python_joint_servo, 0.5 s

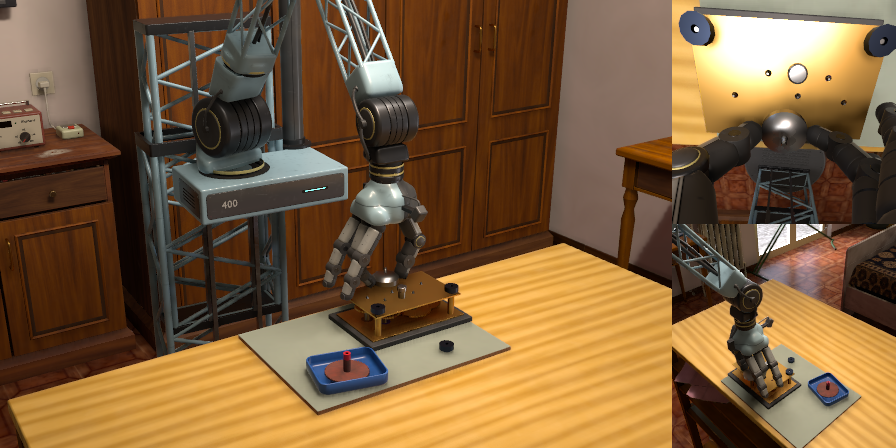R joints -18 23 -12 119 7 39 88, 605 77 84, 0 0 -100, 6 -100 0, 44, tips 0 -34 176, 30 99 175, 0 33 178, -30 99 175. Torso joints 469. Camera 1799 -636 699, -83 43 -35, 46 89 -1
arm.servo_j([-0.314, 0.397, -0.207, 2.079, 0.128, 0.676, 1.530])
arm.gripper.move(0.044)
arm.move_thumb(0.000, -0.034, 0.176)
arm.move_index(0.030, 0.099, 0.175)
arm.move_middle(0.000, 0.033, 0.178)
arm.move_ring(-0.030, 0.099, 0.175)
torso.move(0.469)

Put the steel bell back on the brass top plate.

arm.servo_j([-0.320, 0.397, -0.214, 2.079, 0.133, 0.677, 1.556])
arm.gripper.move(0.048)
arm.move_thumb(0.000, -0.037, 0.176)
arm.move_middle(0.000, 0.035, 0.178)
